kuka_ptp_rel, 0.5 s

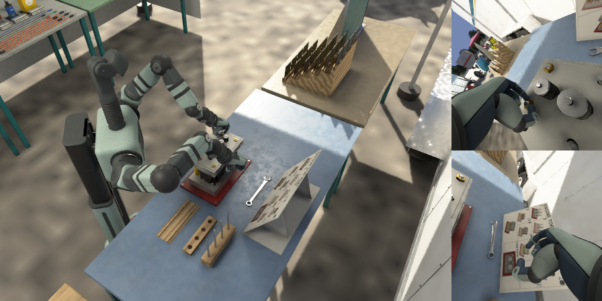R joints 143 43 52 117 57 0 -24, 501 -196 281, -1 1 -100, 99 10 -1, 15, tips 14 20 91, 15 58 92, 6 37 62, -9 33 55. L joints 144 -7 33 113 44 -5 42, 501 104 196, 0 0 -100, -88 -48 0, 5, tips 15 -25 90, 15 -51 92, 5 -36 57, -8 -34 51. Torso joints 723. Base. Camera 285 -1114 1428, 13 66 -74, 98 -20 -1

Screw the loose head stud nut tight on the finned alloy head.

R: PTP_REL {A1 -0.05, A2 0.00, A3 -0.02, A4 -0.11, A5 -0.03, A6 -0.03, A7 -0.09}
R: GRIP(14.4)
L: PTP_REL {A1 0.57, A2 18.54, A3 -7.85, A4 5.02, A5 -26.64, A6 10.61, A7 -55.65}
L: GRIP(0.0)
L: SET_middle({middle_x 0.0, middle_y 0.0, middle_z -1.5})
L: SET_ring({ring_x 0.0, ring_y 0.0, ring_z -1.9})
